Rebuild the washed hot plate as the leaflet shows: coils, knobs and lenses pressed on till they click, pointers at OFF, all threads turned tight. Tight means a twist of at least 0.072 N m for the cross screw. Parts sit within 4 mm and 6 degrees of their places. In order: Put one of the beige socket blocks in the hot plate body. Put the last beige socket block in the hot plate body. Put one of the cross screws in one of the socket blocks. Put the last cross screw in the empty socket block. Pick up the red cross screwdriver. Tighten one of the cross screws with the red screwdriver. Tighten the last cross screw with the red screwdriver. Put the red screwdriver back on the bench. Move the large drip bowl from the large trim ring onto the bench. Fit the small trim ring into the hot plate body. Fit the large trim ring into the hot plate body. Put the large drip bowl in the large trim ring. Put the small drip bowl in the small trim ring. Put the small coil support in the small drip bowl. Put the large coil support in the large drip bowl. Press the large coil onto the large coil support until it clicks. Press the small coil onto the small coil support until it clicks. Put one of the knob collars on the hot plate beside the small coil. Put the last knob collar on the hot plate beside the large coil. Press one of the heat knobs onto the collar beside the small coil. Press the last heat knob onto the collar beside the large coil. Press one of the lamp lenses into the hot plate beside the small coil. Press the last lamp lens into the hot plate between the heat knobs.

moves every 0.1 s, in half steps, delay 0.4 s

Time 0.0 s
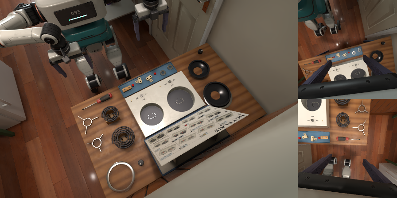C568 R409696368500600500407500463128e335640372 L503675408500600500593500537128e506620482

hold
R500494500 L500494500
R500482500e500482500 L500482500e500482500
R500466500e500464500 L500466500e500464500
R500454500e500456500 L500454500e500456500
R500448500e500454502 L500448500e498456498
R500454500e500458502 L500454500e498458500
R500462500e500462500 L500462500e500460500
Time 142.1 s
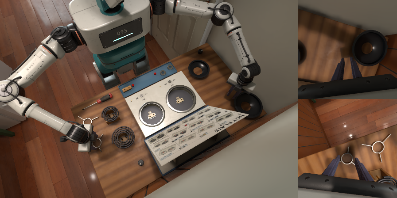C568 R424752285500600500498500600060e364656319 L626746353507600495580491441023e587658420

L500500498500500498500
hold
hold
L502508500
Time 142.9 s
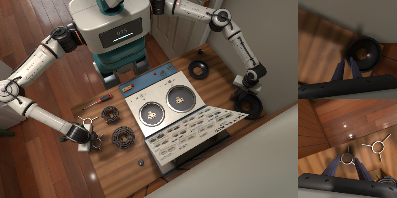C568 R424752285500600500498500600060e364656319 L632747351509599495585490448023e585660415

L500506500500500500477
hold
hold
hold
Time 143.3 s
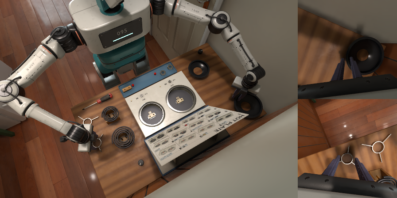C568 R424752285500600500498500600060e364656319 L633751351509599495585490448023e584662414

hold
hold
L500498500
L500486500
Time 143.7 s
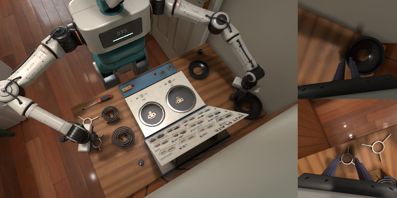C568 R424752285500600500498500600060e364656319 L633751351509599495585490448011e584663413

L498470500500502500500
L486452513500512500500
L470442531500526500500
L447442548500532502500
L431450560502534502500e517462599
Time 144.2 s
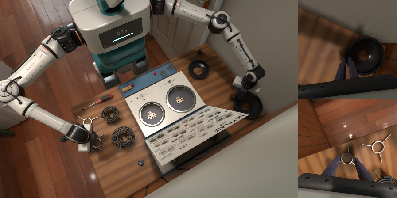C568 R424752285500600500498500600060e364656319 L633750352509599495585490448011e584662414

L421460562502536502500e509472598
L415468559501536504500e503484589
L409472554500538502500
L404474547502538502500
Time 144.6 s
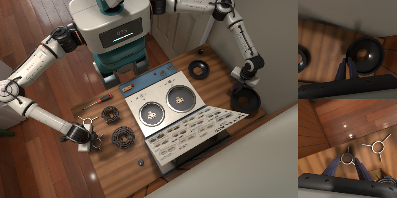C568 R424752285500600500498500600060e364656319 L624738359508600494573490433011e589655428

L400476538502538502500
L398480528500540502500
L395484515500542502500
L392488503500544502500
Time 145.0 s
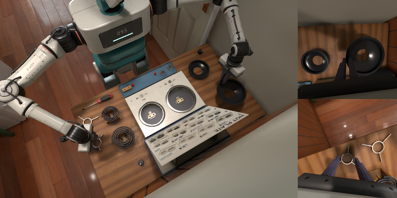C568 R424751285500600500498500600060e364656319 L605731372505600492551490415011e589651448

L391494489500544502500
L394498476498544502500e505482456
L400506464498546502500e504480436
L412514460498544500500
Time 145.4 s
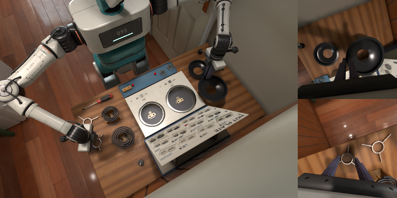C568 R424752285500600500499500600060e364656319 L582727377503600491523491403011e588651457

L438522468498536500500
L465524479496526501500
L486516491497514503500
hold
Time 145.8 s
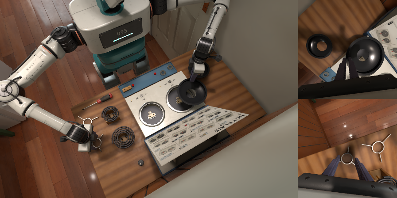C568 R424752285500600500498500600060e364656319 L560727371499600491489491401011e589648447

L502500498
hold
hold
hold
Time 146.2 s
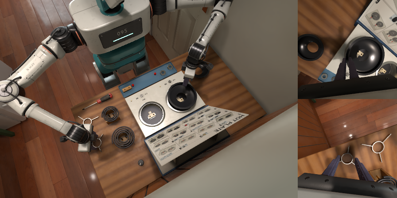C568 R424752285500600500498500600060e364656319 L553731367497599490472490404011e589649439

L500516498
L499534496
L500540498
L500536500
L500524500
